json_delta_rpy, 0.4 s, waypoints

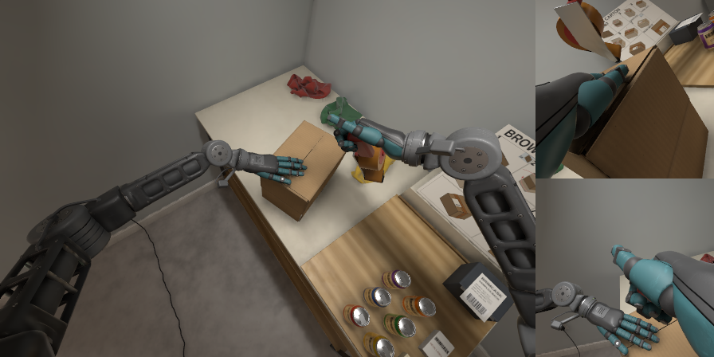R 511 -81 1209, -28 72 -63, 91 40 6, 0, tips 65 95 79, 22 45 75, 5 44 73, -12 46 75. L 556 45 965, 9 -34 -94, -20 91 -35, 29, tips 56 -103 75, 27 -143 98, 4 -153 103, -18 -145 98. Base. Head 10 62. Camera 224 11 1598, 46 8 -88, 17 -98 0

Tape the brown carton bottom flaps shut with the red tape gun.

{"right": {"position": {"x": 101.9, "y": -1.8, "z": 53.7}, "rotation": {"roll": 12.5, "pitch": -0.3, "yaw": -5.9}, "thumb": {"thumb_x": -0.1, "thumb_y": -0.3, "thumb_z": 0.1}, "index": {"index_x": 0.0, "index_y": 0.0, "index_z": -3.1}, "middle": {"middle_x": 0.0, "middle_y": 0.9, "middle_z": -3.8}, "ring": {"ring_x": -0.1, "ring_y": 0.1, "ring_z": -3.3}}, "left": {"position": {"x": -3.6, "y": 3.6, "z": -17.4}, "rotation": {"roll": 4.4, "pitch": 2.1, "yaw": 0.4}, "grip": 0.15, "thumb": {"thumb_x": 0.0, "thumb_y": -0.5, "thumb_z": 0.3}, "index": {"index_x": -1.0, "index_y": 0.4, "index_z": -0.6}, "middle": {"middle_x": -2.0, "middle_y": 21.0, "middle_z": 18.0}, "ring": {"ring_x": 0.0, "ring_y": 2.8, "ring_z": 2.8}}}
